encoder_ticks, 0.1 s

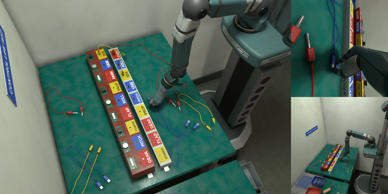R joints -4 66 115 -42 -49, 546 23 16, 27 -43 -86, 74 66 -10, 4, tips 14 34 124, 15 62 125, 6 44 69. Torso joints 783. Base. Camera 879 729 1226, -21 -51 -83, -92 38 0
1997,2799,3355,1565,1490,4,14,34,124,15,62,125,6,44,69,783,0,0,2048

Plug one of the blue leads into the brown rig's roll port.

1997,2801,3354,1567,1490,0,16,42,121,17,51,122,6,44,66,783,0,0,2048
